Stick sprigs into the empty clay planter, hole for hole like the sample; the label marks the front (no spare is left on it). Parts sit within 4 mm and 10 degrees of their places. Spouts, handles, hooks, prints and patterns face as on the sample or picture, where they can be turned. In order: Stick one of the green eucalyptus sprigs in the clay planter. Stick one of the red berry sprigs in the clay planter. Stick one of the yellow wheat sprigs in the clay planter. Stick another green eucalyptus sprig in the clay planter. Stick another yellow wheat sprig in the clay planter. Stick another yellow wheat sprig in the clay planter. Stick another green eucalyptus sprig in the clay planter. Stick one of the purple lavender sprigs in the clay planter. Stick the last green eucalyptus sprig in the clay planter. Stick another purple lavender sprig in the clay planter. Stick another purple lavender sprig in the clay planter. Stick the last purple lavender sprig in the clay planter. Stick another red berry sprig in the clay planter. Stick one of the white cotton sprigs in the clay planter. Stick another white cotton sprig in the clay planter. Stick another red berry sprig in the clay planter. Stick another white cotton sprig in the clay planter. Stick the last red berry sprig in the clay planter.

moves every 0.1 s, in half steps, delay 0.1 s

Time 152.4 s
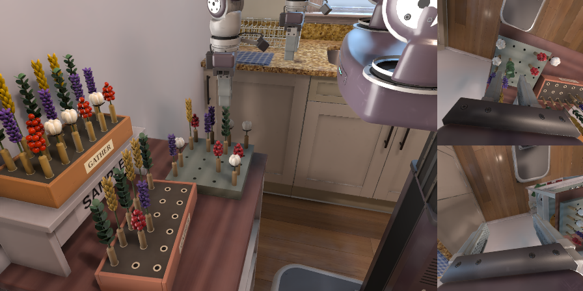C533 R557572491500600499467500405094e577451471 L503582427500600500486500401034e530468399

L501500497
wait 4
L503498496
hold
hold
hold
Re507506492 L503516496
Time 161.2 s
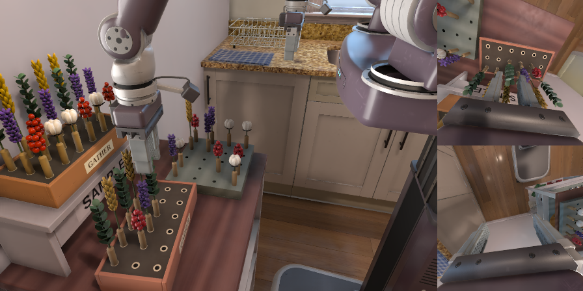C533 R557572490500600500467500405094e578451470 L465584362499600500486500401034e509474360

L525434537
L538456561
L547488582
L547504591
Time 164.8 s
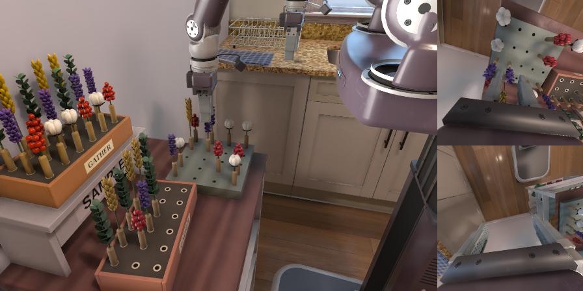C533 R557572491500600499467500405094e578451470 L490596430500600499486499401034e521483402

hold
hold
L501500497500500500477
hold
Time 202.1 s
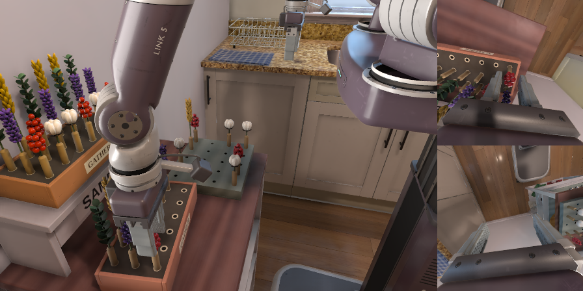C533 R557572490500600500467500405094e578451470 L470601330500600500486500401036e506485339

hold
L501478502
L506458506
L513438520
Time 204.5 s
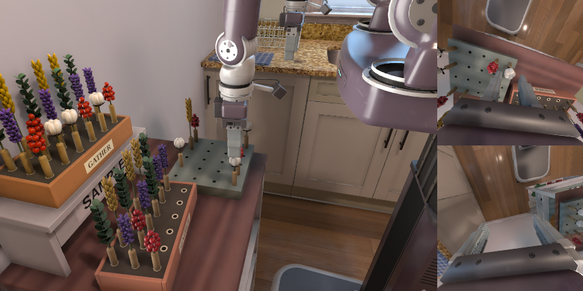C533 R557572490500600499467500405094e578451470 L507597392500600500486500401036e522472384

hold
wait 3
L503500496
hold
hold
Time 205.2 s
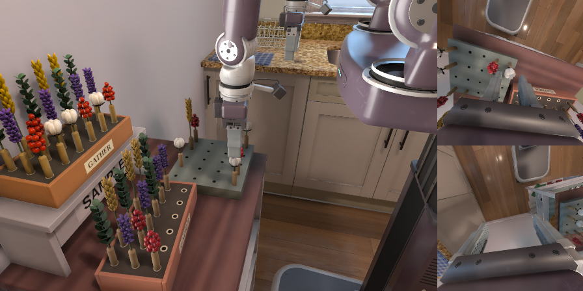C533 R557572491500600499467500405094e578451470 L507598392500600500486500401036e522473384

hold
L502514499
L502530499
L502534499
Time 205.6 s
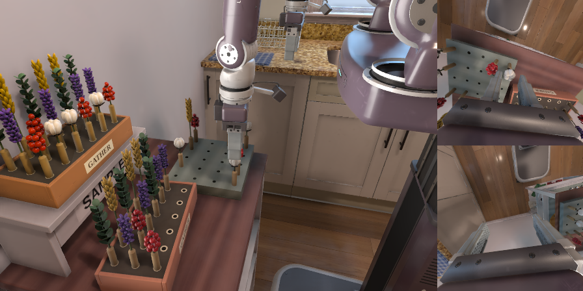C533 R557572490500600499467500405094e578451470 L507600392500600500486500401036e521474384

L500530500
L502518499
L502506499
L504502498
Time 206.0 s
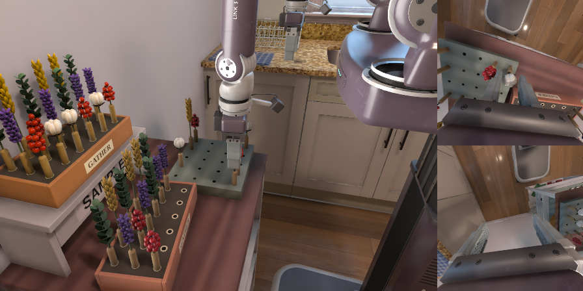C533 R557572491500600499467500405094e578451470 L507606392500600500486500401036e518480386

hold
L501498497
L501498497500500500482
hold
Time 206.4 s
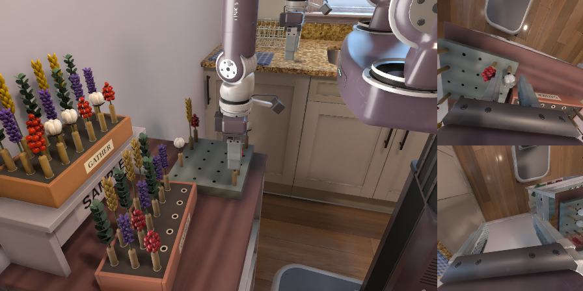C533 R557572491500600499467500405094e578451470 L507606392500600500486500401036e518480386

hold
hold
hold
L502498499500500500497
hold
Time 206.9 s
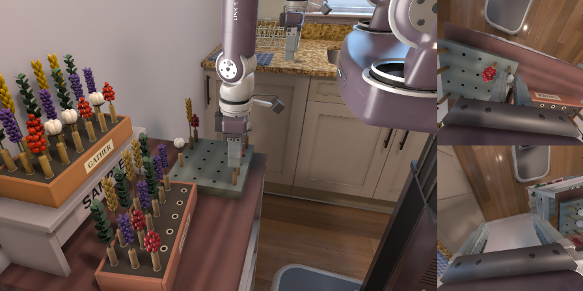C533 R557572490500600499467500405094e578451470 L507606392500600500486500401019e518480386

hold
L502488499
L502474499
L504456498
L499444494
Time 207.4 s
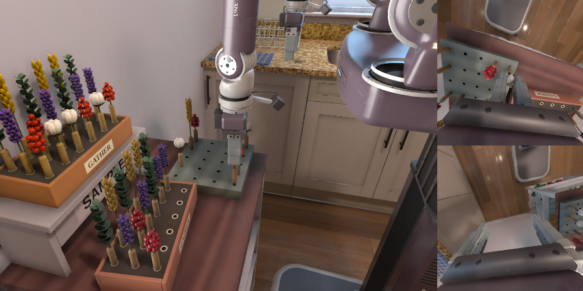C533 R557572491500600499467500405094e578451470 L507603392500600500486500401019e519478385

L480454468
L461470441
L448482426
L444488419500500500500
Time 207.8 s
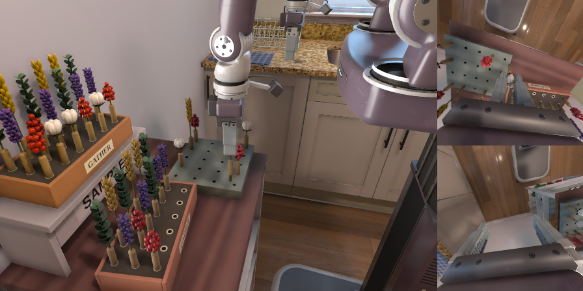C533 R558572491500600499467499405094e578451470 L503594386500600500486500401019e521470378

L443492417
L445494416
L445494416
L445494416
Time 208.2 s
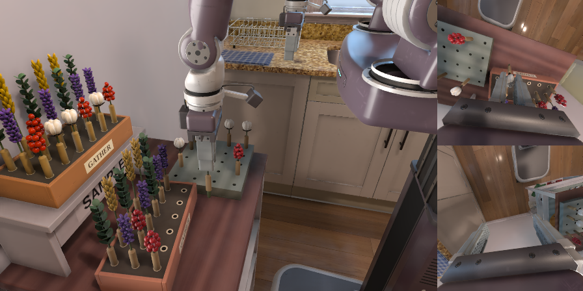C533 R557572490500600499467500405094e578451470 L490592368500600501486501401019e516470364

L443496417
L444498419
L451500427
L462502439
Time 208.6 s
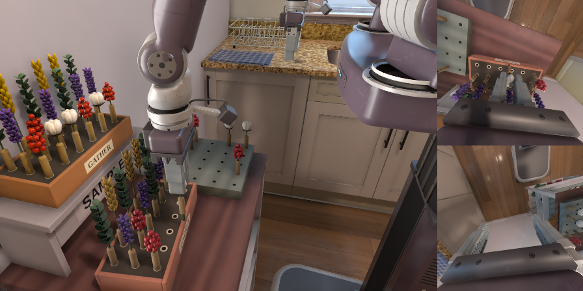C533 R557572490500600499467500405094e578451470 L478591350500600500486500401019e512473353

L474504457
L484508475
L492508489
L500508496
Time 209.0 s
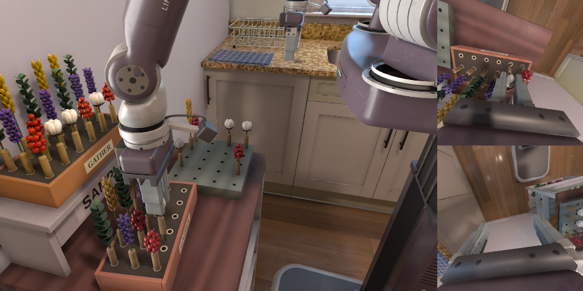C533 R557572490500600500467500405094e578451470 L471592341500600500486500401019e509476347

L503506501
hold
L502500499
hold
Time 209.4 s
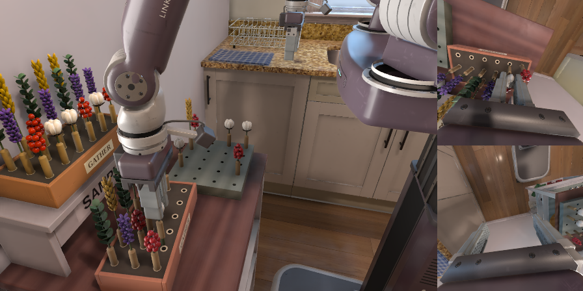C533 R557572490500600500467500405094e578451470 L471594340500600499486499401019e508478347

hold
L503498501
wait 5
L503498501
hold
hold
hold
L502500499
L501504497
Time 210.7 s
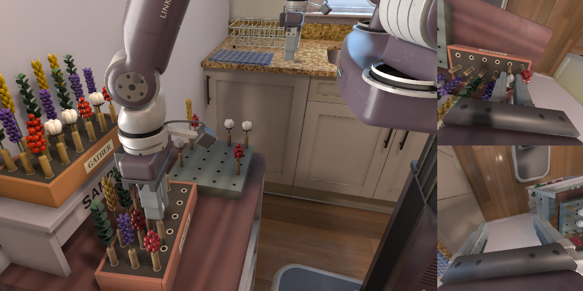C533 R557572490500600500467500405094e578451470 L471594340500600499486499401019e508478347

L502510499
L502514499
L503518501
L503522501
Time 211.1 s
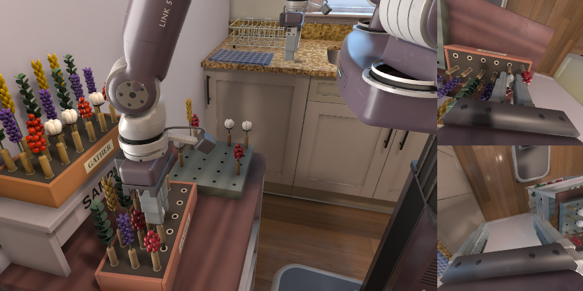C533 R557572490500600500467500405094e578451470 L471597340500600499486499401019e507480346

L503520501
L502516499
L502510499
L503504501
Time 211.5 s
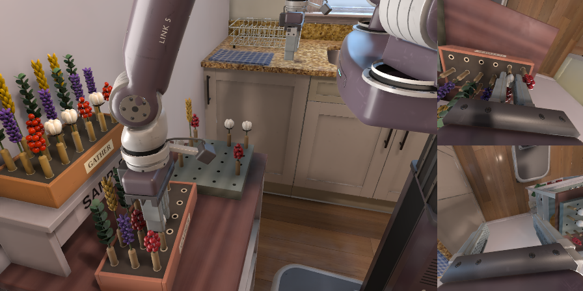C533 R557572490500600500467500405094e578451470 L471601340500600499486499401019e506483346

L503500501
hold
hold
L502498499500500500511
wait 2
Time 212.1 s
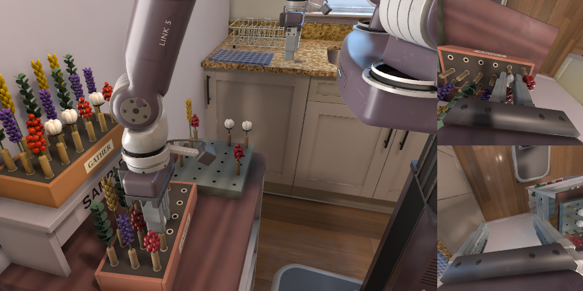C533 R557572490500600500467500405094e578451470 L471601340500600499486499401022e505484346

hold
L503498501
hold
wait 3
L504478503
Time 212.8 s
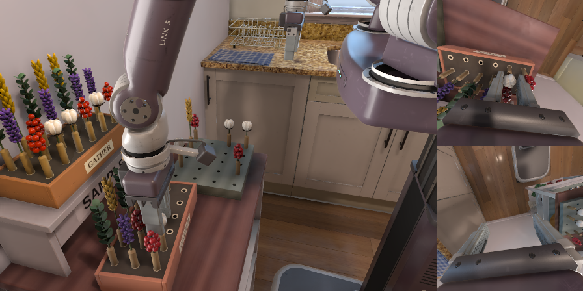C533 R557572490500600500467500405094e578451470 L471601340500600499486499401030e505484346

L506458511501500502507
L516450537
L525452564
L532468585
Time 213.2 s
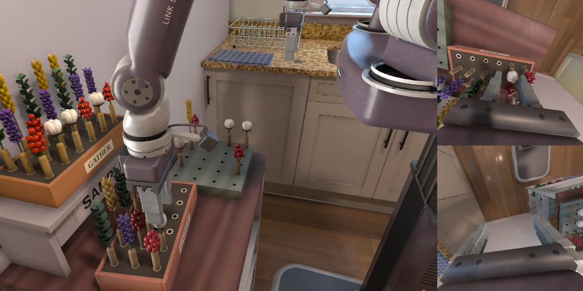C533 R557572490500600500467500405094e578451470 L472595344499600500486500401037e509477349

L536490599501500497500
L535502602
L537504601
L538502600
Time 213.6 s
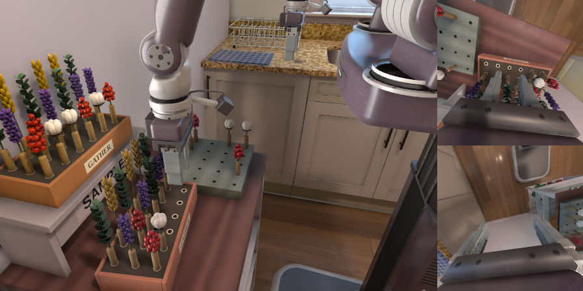C533 R557572490500600500467500405094e578451470 L479591364500600499486499401037e512472361

L538502600
L538504600
L538504600
L537504601
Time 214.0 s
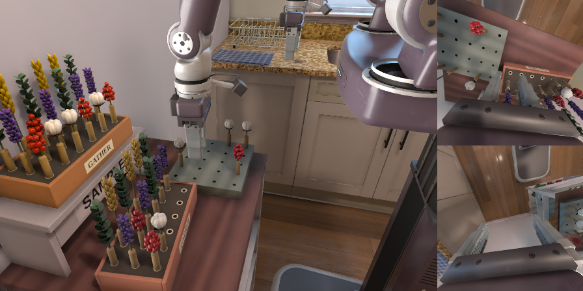C533 R557572490500600500467500405094e578451470 L487592386500600499486499401037e516472376

L537506601
L537506601
L537506601500500500500
L537506601
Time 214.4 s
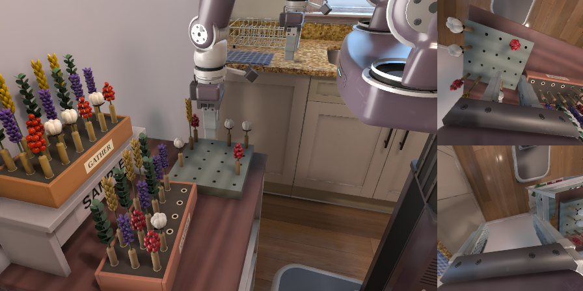C533 R557572491500600500467500405094e578451470 L495593408500600500486500401037e521474390

L537506601
L533508589
L529510575
L521510552
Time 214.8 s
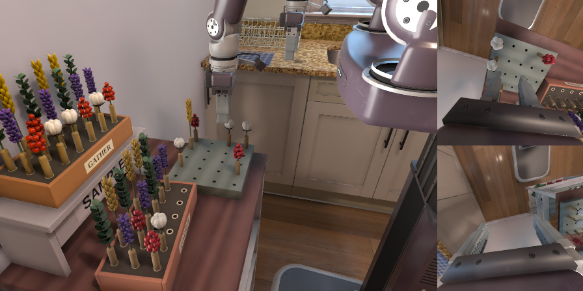C533 R557572491500600500467500405094e578451470 L502595429500600499486499401037e527478403

L513508532
L506508515
L502510504
hold
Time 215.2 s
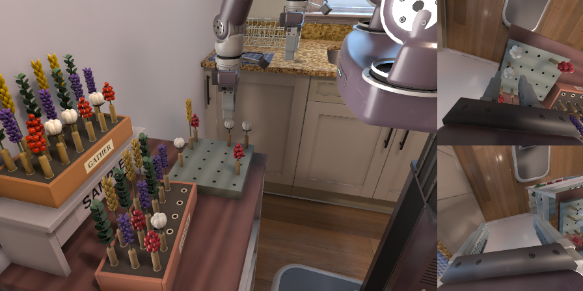C533 R557572491500600499467500405094e578451470 L505597437500600499486499401037e529481408

L501502497
hold
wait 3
L501500497
L500500496
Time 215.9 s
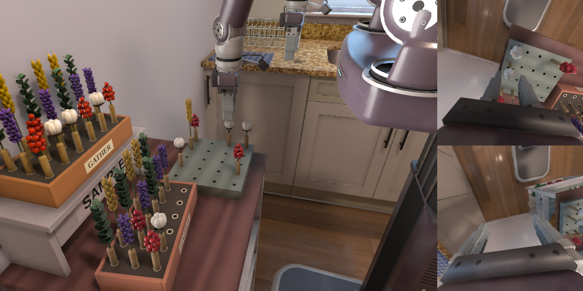C533 R557572491500600499467500405094e578451470 L505598437500600500486500401037e529482408

hold
hold
hold
L502514499
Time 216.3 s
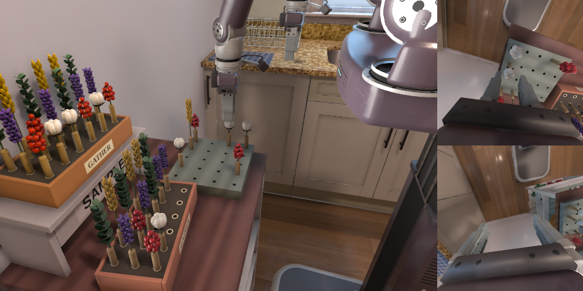C533 R557572491500600499467500405094e578451470 L505598437500600500486500401037e529482408

L502528499
L502532499
L502528499
L501518497
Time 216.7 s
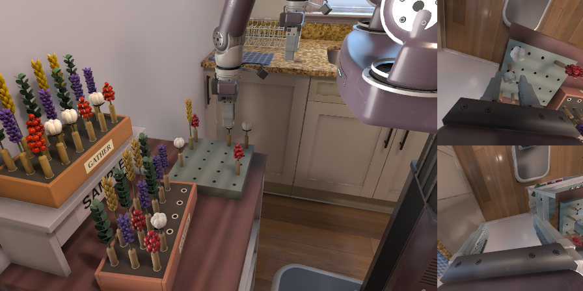C533 R557572491500600499467500405094e578451470 L505604437500600499486499401037e528486410

L503508496
hold
hold
L501498497501500502481
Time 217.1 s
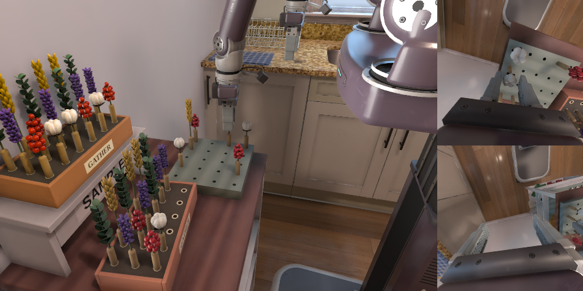C533 R557572491500600499467500405094e578451470 L505606437500600500486500401037e527488411

hold
hold
hold
hold
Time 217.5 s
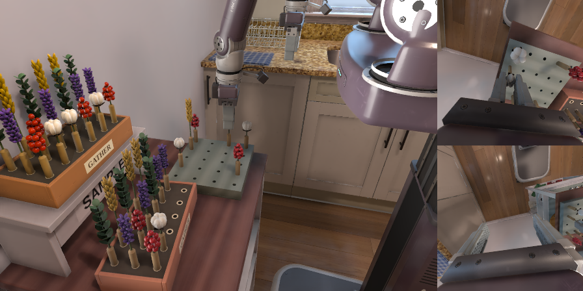C533 R557572491500600499467500405094e578451470 L505606437499600500486500401020e527488410

hold
L501486497
L501472497
L501456497
L500446491
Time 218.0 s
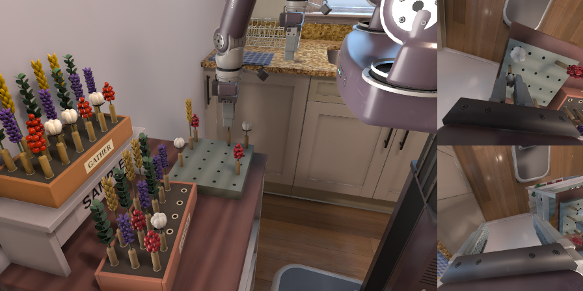C533 R557572491500600499467500405094e578451470 L505603437499600500486500401020e528486410

L488454461
L475470425
L466482405
L465488398
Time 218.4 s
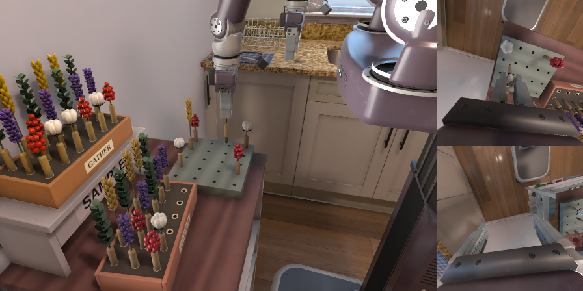C533 R558572491500600499467499405094e578451470 L502594429499600500486500401020e527477403

L464492397499500498500
L465494398
L465494398
L464494397
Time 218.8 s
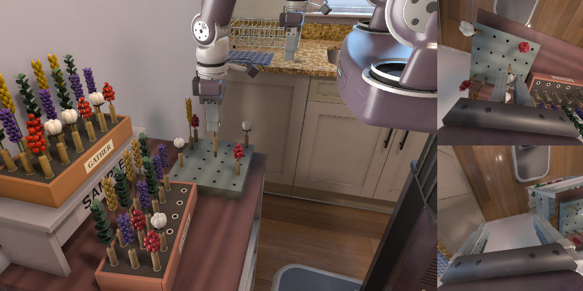C533 R557572490500600499467500405094e578451470 L494592408500600501486501401020e521473390

L464496397
L464496397
L464496397
L462496397
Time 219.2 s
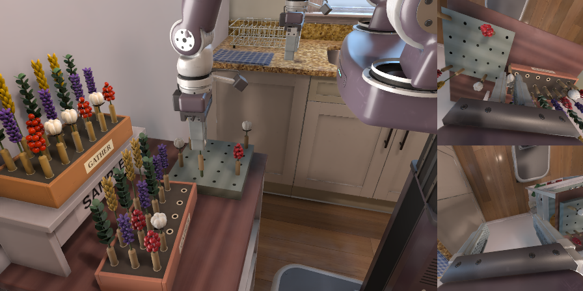C533 R557572490500600499467499405094e578451470 L486591386500600500486501401020e516472375

L462498397
L463500399
L466500409500500500500
L471502422
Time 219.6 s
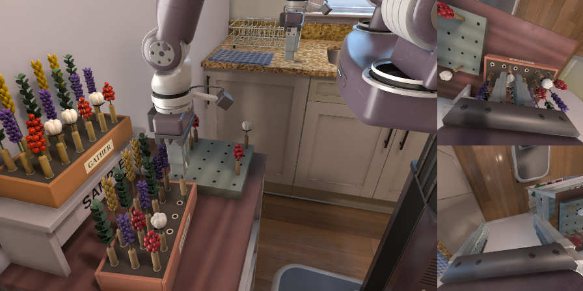C533 R557572490500600499467500405094e578451470 L478591364500600500486500401020e512473361

L481506444
L488506466
L496508484
L500508496499500503500
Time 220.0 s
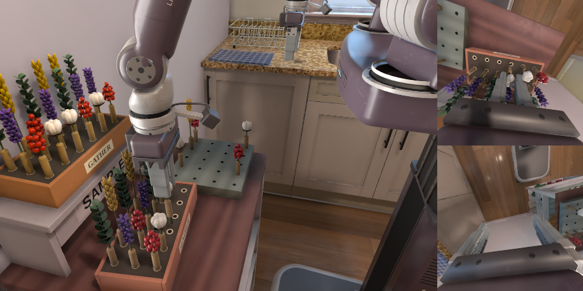C533 R557572490500600500467500405094e578451470 L473592351501600501486501401020e509476353

hold
L503502501
L502500499
L502500499
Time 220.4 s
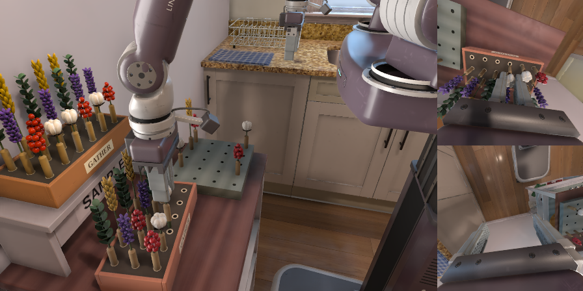C533 R557572490500600500467500405094e578451470 L473594351500600500486500401020e509477353

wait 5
L503498501
hold
L503498501
hold
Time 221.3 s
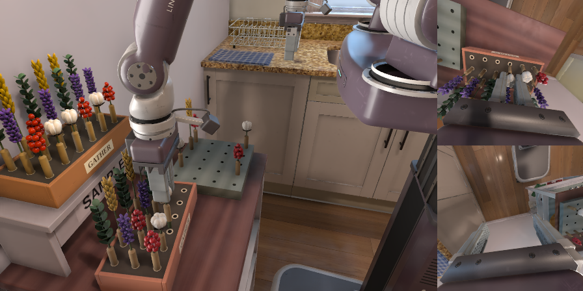C533 R557572490500600500467500405094e578451470 L473594351500600500486500401020e509477353

hold
L500500500
L499504498
L499510498
L502514499
L503520501
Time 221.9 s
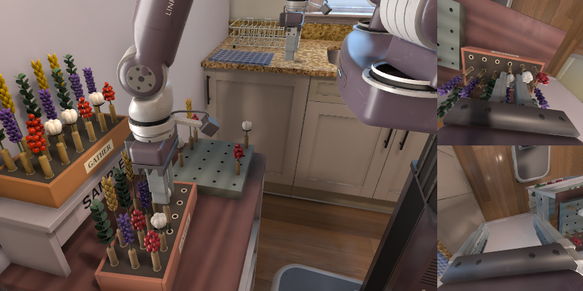C533 R557572490500600500467500405094e578451470 L472595351500600500486500401020e508478353

L503522501
L502520499
L502514499
L504510500
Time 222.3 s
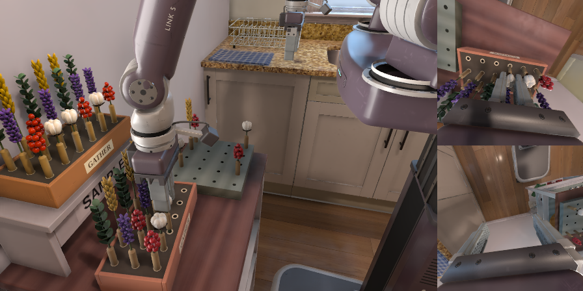C533 R557572490500600500467500405094e578451470 L472600351500600500486500401020e506482353

L503504501
L502500499
hold
hold
hold
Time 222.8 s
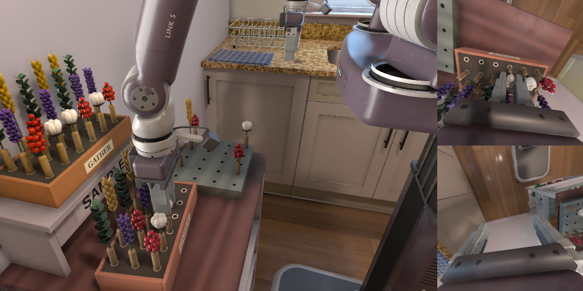C533 R557572490500600500467500405094e578451470 L472601351500600500486500401020e506483352

L503498501500500500511
hold
hold
hold
hold
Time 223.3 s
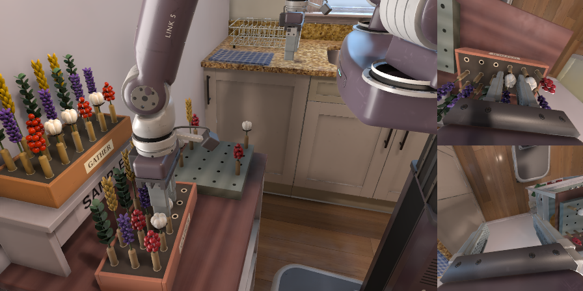C533 R557572490500600500467500405094e578451470 L472601351500600500486500401031e506483353

hold
L502480499
L505460504500500500507
L521456525
L538460550
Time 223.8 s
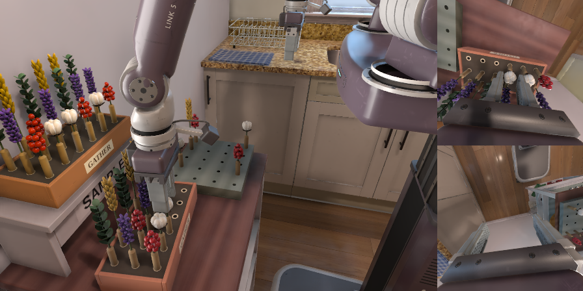C533 R557572490500600500467500405094e578451470 L473597351500600500486500401036e507479353

L552476570
L560490581
L561498583
L562500585500500500500
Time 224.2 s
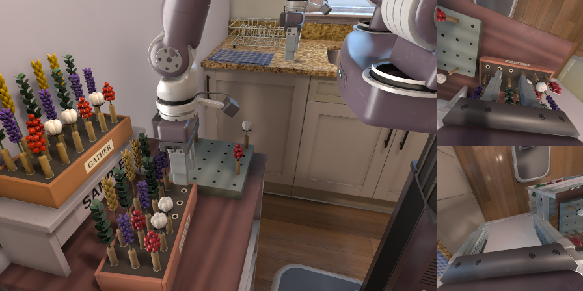C533 R557572490500600500467500405094e578451470 L482592365499600500486500401038e513472362

L562500585
L564498584
L563500582
L560502581
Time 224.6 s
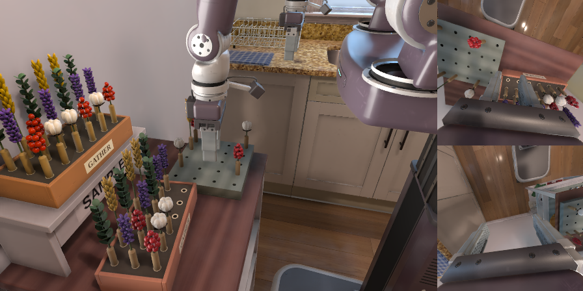C533 R557572490500600500467500405094e578451470 L496592383499600499486499401038e519470375

L556504574
L548506563
L535508543
L521510525
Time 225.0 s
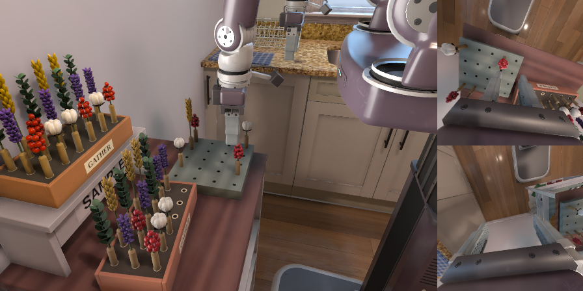C533 R557572491500600500467500405094e578451470 L507593399499600500486500401038e526470387

L510510510
L504510503
L502506499500500500500
hold
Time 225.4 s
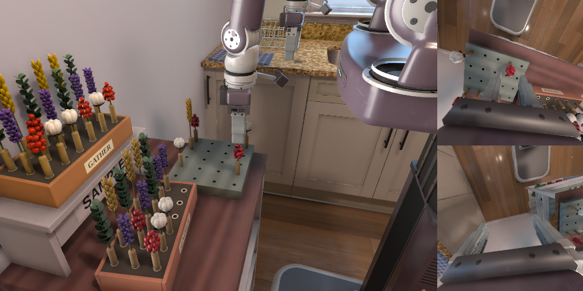C533 R557572491500600499467500405094e578451470 L510595403500600500486500401038e526471390

L502500499
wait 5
L503498496
hold
L501500497
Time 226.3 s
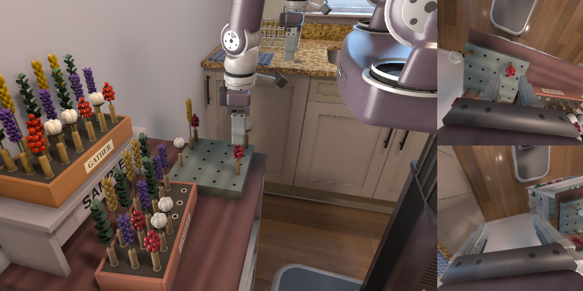C533 R557572491500600499467500405094e578451470 L510596403500600500486500401038e526472391

L501500497
hold
hold
L501508497
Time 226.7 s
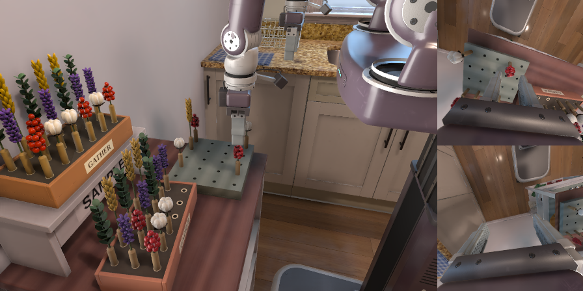C533 R557572491500600499467500405094e578451470 L510596403500600500486500401038e526472391

L501520497
L502528499
L502532499
L501528497
